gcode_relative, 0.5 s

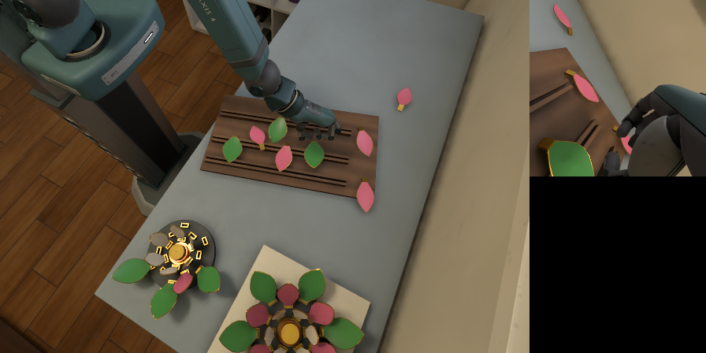R 639 101 101, 20 -14 -97, 92 38 13, 12, tips 17 27 105, 18 65 107, 6 43 73. Base. Camera 701 -266 710, -21 32 -92, 89 46 -4

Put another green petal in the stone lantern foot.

G91 G1 X-2.3 Y6.1 Z-12.5 A0.2 B0.2 C0.3 S12.4
M100 (thumb) 0.0 -1.2 0.7
M100 (index) -0.7 2.9 0.9
M100 (middle) 0.0 -0.2 1.9
